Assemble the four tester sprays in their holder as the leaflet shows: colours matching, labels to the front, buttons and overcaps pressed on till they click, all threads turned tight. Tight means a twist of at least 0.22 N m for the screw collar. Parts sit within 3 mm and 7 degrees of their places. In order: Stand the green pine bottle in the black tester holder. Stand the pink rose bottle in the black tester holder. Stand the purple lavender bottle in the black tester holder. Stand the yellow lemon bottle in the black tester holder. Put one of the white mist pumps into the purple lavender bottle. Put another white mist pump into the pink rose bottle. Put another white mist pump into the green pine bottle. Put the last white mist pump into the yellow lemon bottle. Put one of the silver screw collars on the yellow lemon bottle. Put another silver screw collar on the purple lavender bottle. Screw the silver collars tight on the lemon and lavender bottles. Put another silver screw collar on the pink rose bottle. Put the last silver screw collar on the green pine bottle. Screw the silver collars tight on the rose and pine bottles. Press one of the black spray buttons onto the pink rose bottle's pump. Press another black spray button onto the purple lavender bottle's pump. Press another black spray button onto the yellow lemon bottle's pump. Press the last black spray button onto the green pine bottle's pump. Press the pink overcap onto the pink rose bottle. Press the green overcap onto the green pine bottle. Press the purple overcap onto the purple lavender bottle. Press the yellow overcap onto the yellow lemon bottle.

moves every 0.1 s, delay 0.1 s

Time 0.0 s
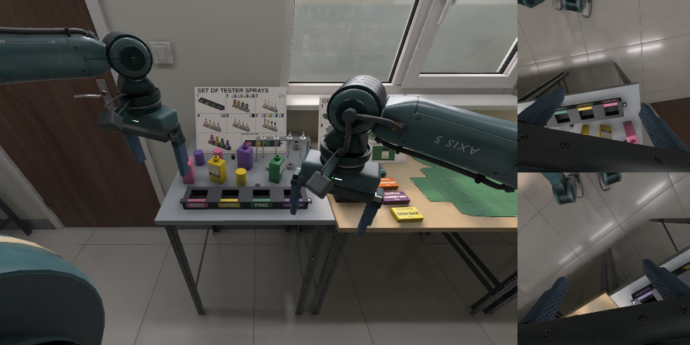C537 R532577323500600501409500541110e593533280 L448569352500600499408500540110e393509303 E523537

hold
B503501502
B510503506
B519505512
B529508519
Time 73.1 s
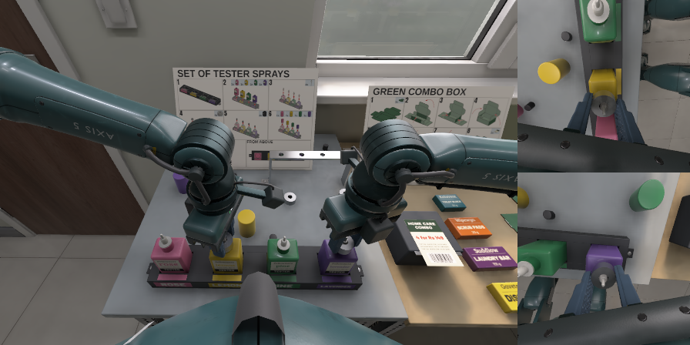C544 R539594304500600500598500518032e613543290 L484595305499600500459500409033e414514307 E500545

R499500500499550500500 L500500501500554500500
R500501500499551501500 L500500501500554500500e499503500
R500501500500552501500 L500500500500554500500
R500501500500551500500 L500500500500553500500
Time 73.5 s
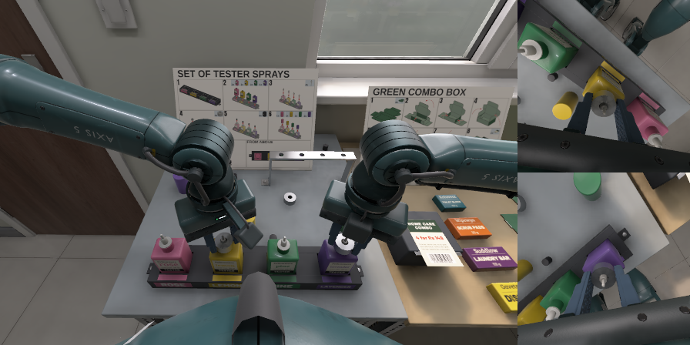C544 R539594304499600500583501444032e613543290 L484595305499600500405499469033e413516307 E500545

R499501500499550500500e500499500 L499500500500554500500e499503500
R499501500499547500500 L500500500500554500500
R500500500500529500500 L500500500500553501500
L500500500500554501500e501502501
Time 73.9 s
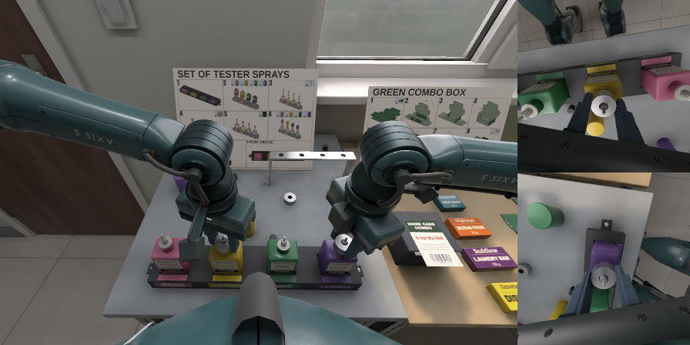C544 R539594304500600500526500404032e613543290 L484595305500600500412500548033e412518307 E500545

L499501500500553501500
L499501500500550501500
L499500500500532500500
hold
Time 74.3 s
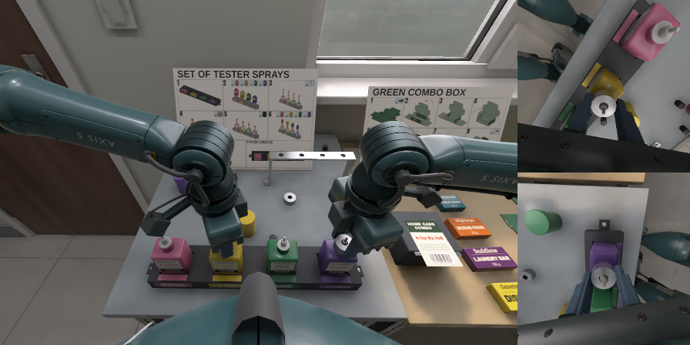C544 R539594304500600500523500403032e613544290 L484595304499600500469500595033e412520308 E500545

hold
hold
R500500500500500500511 L500500500501500501510
L500500500501496501500
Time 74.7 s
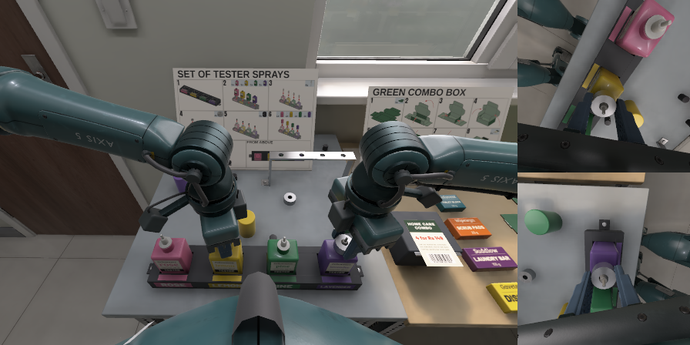C544 R539594304500600500523500403032e613544290 L484595304500600500472500596033e412520308 E500545

L500500500500478500500e502495499
L500500500500459499500
L500500500500450500500
L500500500500449500500
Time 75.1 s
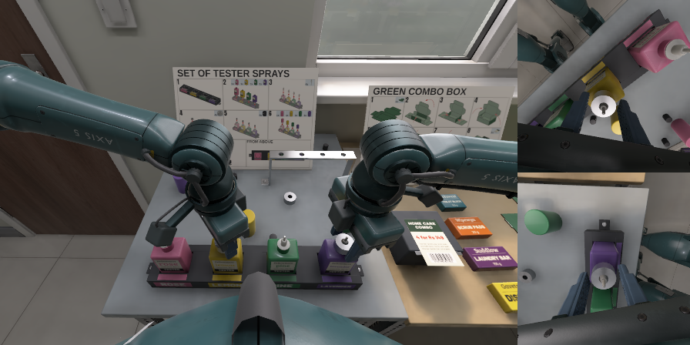C544 R539594304500600500523500403043e613543290 L484595304499600501435499576043e412518307 E500545

L500500500500449500500e501495500
R500500500500496500500 L500500500500449499500
R500501500500478500500 L501500500500448499500
R500501500500459501500 L500500500500448500500e502497500
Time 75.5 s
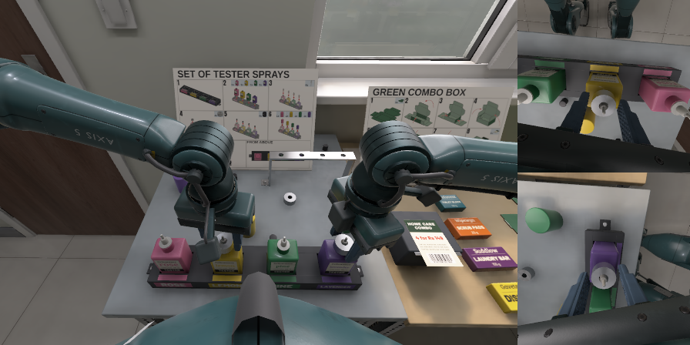C544 R539594304500600500530500405043e613543290 L484595305500600500400500508043e413517308 E500545

R500500500500450501500 L500500500500448500500
R500500500500449500500 L500500500500449500500e501495499
R499500500501448500500 L500500500500448500500
R500500500501448500500 L500500500501449499500
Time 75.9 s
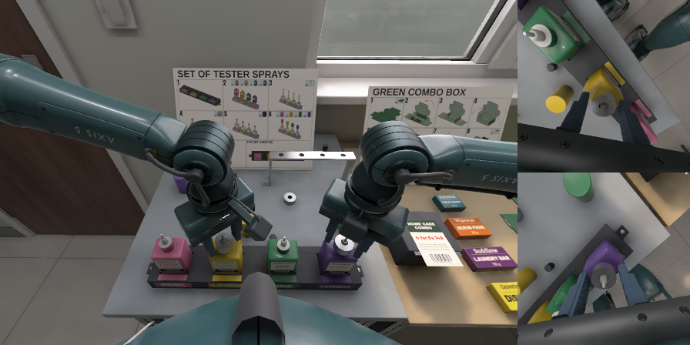C544 R539594304499600500587501451043e613543290 L484595305499600500425499434043e414516307 E500545

R500499500500448500500e501495500 L500500500501449499500e501493498
R500500500500448500500 L500500500500449500500
R500500500500448501500 L500500500500448500500
R500500500500449501500 L500500500500449499500
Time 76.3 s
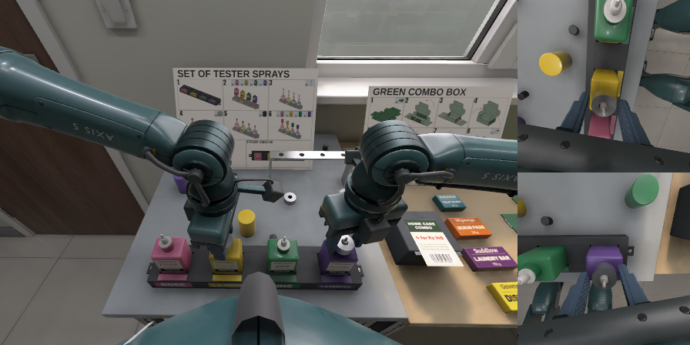C544 R539594304499600500596500529043e613542290 L484595305499600500494500400043e414513307 E500545

R500500500501449500500 L500500500500449499500
R500500500501448500500e500496500 L500500500500449500500e503493499
R500500500500447500500 L500500500500448500500
R501500500500448500500 L500500500500448500500
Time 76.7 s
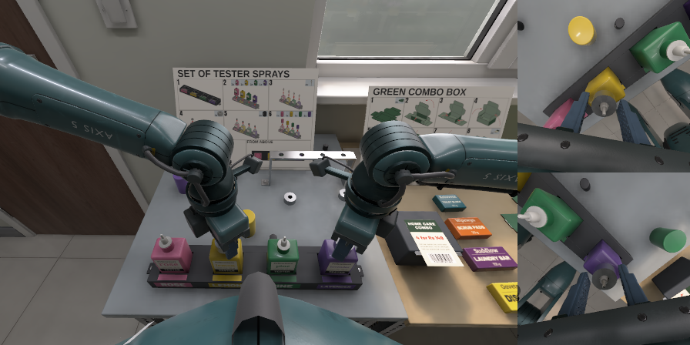C544 R539594304499600500547500588043e614542290 L484595305499600500566501425043e415512306 E500545

R500500500500448500500 L500500500500448500500e503493499
R500500500500448500500 L500500500500449500500
R500500500500448501500 L500500500500448500500
R500500500500449501500 L501500500500448500500
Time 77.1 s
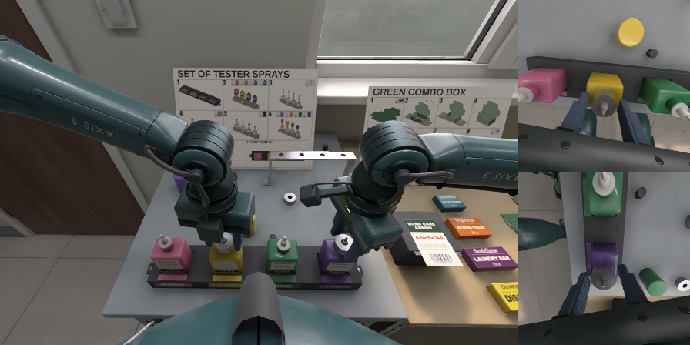C544 R539594304500600500470500595043e613541290 L484595305499600500600501495043e416509306 E500545

R500500500500449500500e500496500 L501499500500449500500e504491498
R500500500501448500500 L500500500501449500500
R499500500501447500500 L500500500501448500500
R500500500500448500500 L500500500500453499500
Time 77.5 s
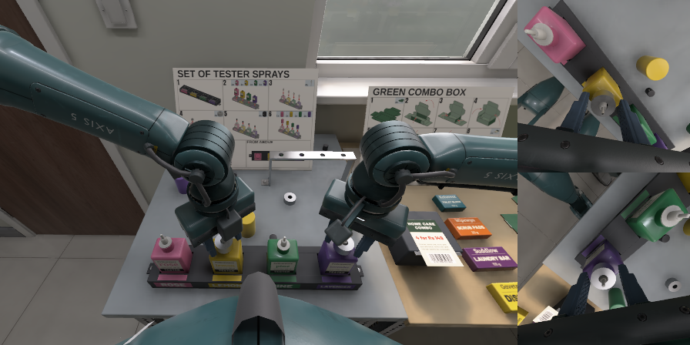C544 R539594304499600501411499546043e614540290 L484595305499600501574500567043e418506305 E500545

R500500500500448500500 L500500500500470499500
R500500500500449500500
R500500500500448500500e499496501
R500500500500448500500
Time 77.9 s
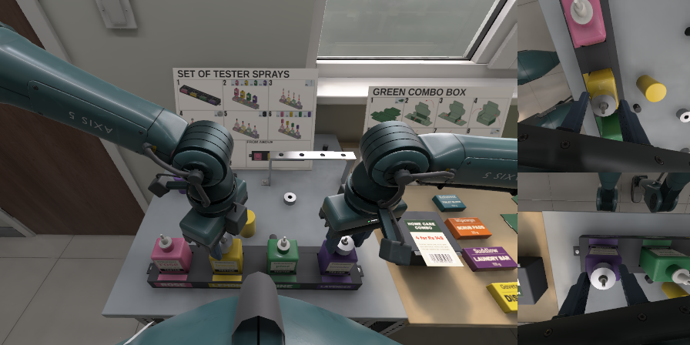C544 R539594304499600500405500469043e613541290 L484595305500600501546500589043e418505305 E500545

R500500500500448501500
R500500500500452501500
R500500500500471500500
R500500500501490500500
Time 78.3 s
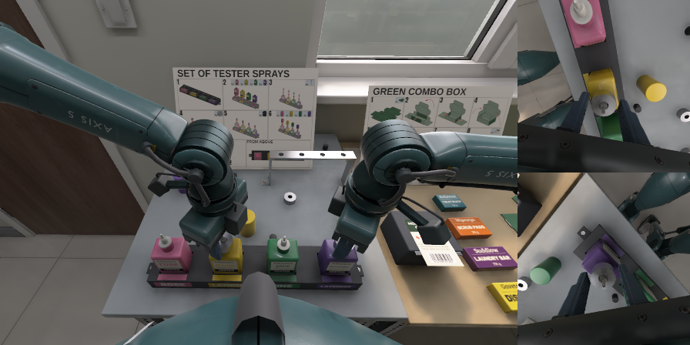C544 R539594304499600500446499416043e614540290 L484595305500600501546500589043e418504305 E500545

hold
R501500500500500500500
hold
hold
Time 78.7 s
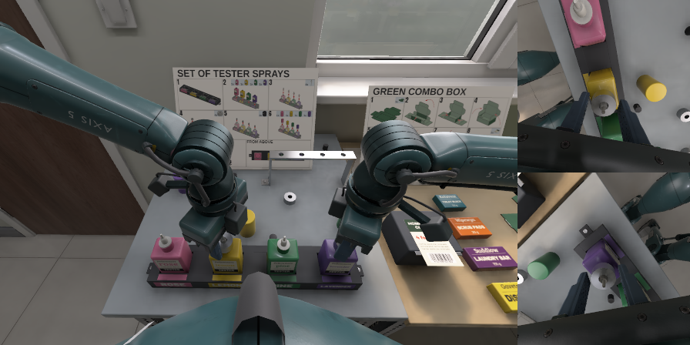C544 R539594304499600500454500411043e614540290 L484595305500600501546500589043e418504305 E500545

R500500500500501500460 L500500500500500500460
R500499500500505500460 L500500500500500500460
R500500501500523499460 L500500500500500500460
R500500501500542499466e500499501
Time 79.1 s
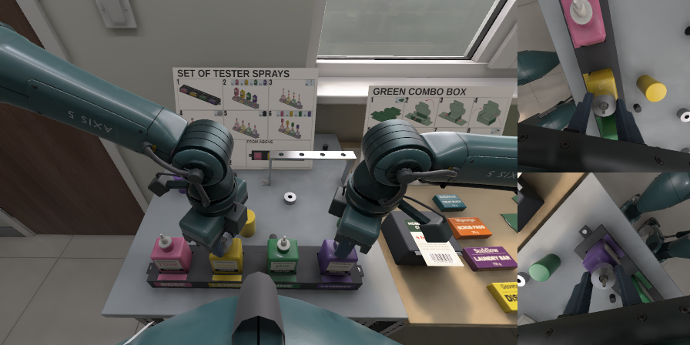C544 R539594304499600500446500416033e614540290 L484595305500600501546500589032e418504305 E500545

R500500500500550500500
R500500500500552500500
R500500500499552500500e500499500
R500501500499552500500 L500500500500504500500
